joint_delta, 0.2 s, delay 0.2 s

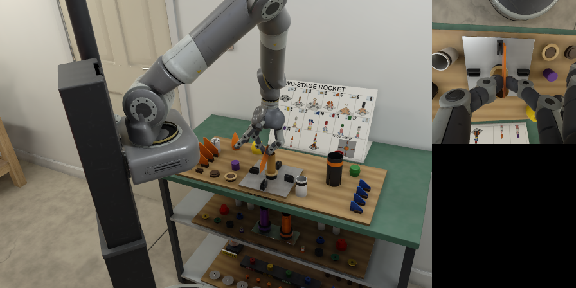R joints 26 47 46 124 -64 41 -81, 463 129 177, -7 6 -100, -64 76 9, 0, tips 0 -11 176, 30 105 172, 0 10 178, -30 95 175. Torso joints 907. Base. Camera -65 -970 912, 26 83 -50, 94 -34 -9

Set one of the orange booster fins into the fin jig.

R489505488500488489514500t500509496i500503498m500485493r500500500 B500500500
